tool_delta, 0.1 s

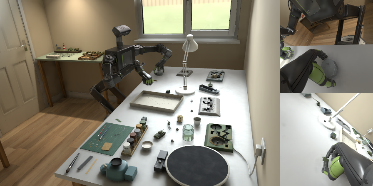R 19 779 1888, 0 100 0, 85 0 -52, 4, tips 17 33 106, 18 59 108, 6 44 65, -10 42 57, -22 41 52. L 149 788 2257, 1 100 0, 92 0 39, 84, tips 15 3 124, 24 -96 125, 6 -97 125, -10 -40 66, -21 -39 59. Base. Camera 1567, -3 41 91, 100 7 0

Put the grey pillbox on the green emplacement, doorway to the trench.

R500500500500500500496t500503498i500496498m500500500r500500500l501500500 L500500500500500500489t500494500i500506500m500505500r500500500l500500500 B500500500
